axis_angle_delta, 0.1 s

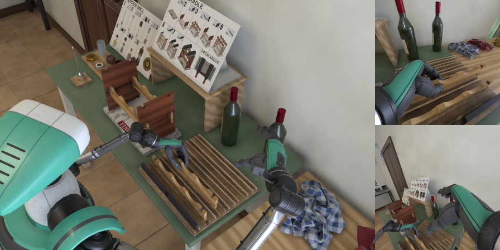R 511 -294 1315, -1 85 -53, 88 26 40, 96, tips 15 -12 123, 21 106 124, 4 106 125, -13 107 122, -28 104 102. L 503 6 943, 1 -64 -77, -99 11 -11, 7, tips 16 -33 125, 22 -56 126, 4 -54 125, -13 -51 122, -27 -52 109. Base. Camera -35 -736 2087, 42 56 -71, 79 -61 0

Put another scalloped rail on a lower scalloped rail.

right position: 0.0 0.0 0.0; thumb: 0.0 0.0 0.0
left position: 0.2 0.4 4.8; rotation: -0.52 0.52 -0.67 0.1; gripper: 0.0; thumb: 0.1 -1.8 -0.6; index: -0.1 1.0 -0.4; middle: 0.0 0.4 -0.2; ring: 0.1 0.3 -0.1; little: 0.0 0.0 0.0
